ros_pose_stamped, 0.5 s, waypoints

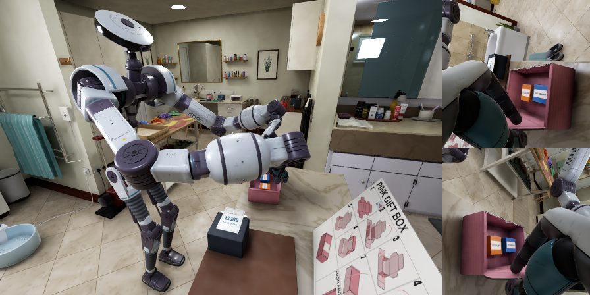R 797 -82 163, 32 48 -81, -83 55 0, 2, tips 21 41 153, 24 73 155, 9 54 93. L 751 190 158, 50 -30 -82, 53 85 1, 1, tips 22 -43 154, 24 -75 155, 9 -54 93. Base. Camera 835 -812 585, -34 86 -38, 93 36 -3
right_pose: {position: {x: 0.7971, y: -0.0823, z: 0.1627}, orientation: {x: -0.449, y: 0.840, z: 0.144, w: 0.269}}
right_gripper: {position: 0.0021}
right_thumb: {thumb_x: 0.0213, thumb_y: 0.0410, thumb_z: 0.1531}
right_index: {index_x: 0.0240, index_y: 0.0729, index_z: 0.1551}
right_middle: {middle_x: 0.0086, middle_y: 0.0540, middle_z: 0.0930}
left_pose: {position: {x: 0.7508, y: 0.1899, z: 0.1577}, orientation: {x: 0.264, y: 0.916, z: -0.078, w: 0.294}}
left_gripper: {position: 0.0010}
left_thumb: {thumb_x: 0.0217, thumb_y: -0.0430, thumb_z: 0.1536}
left_index: {index_x: 0.0243, index_y: -0.0748, index_z: 0.1548}
left_middle: {middle_x: 0.0088, middle_y: -0.0541, middle_z: 0.0927}
base: {forward: 0.0000, left: 0.0000, turn_left: 0.000}

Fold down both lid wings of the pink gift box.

right_pose: {position: {x: 0.7971, y: -0.0824, z: 0.1626}, orientation: {x: -0.449, y: 0.840, z: 0.144, w: 0.269}}
right_gripper: {position: 0.0001}
right_thumb: {thumb_x: 0.0232, thumb_y: 0.0580, thumb_z: 0.1475}
right_index: {index_x: 0.0277, index_y: 0.0536, index_z: 0.1489}
right_middle: {middle_x: 0.0086, middle_y: 0.0540, middle_z: 0.0900}
left_pose: {position: {x: 0.7508, y: 0.1898, z: 0.1576}, orientation: {x: 0.264, y: 0.916, z: -0.078, w: 0.294}}
left_gripper: {position: 0.0000}
left_thumb: {thumb_x: 0.0217, thumb_y: -0.0430, thumb_z: 0.1526}
left_index: {index_x: 0.0252, index_y: -0.0671, index_z: 0.1549}
left_middle: {middle_x: 0.0088, middle_y: -0.0543, middle_z: 0.0931}
base: {forward: -0.0001, left: -0.0002, turn_left: 0.000}
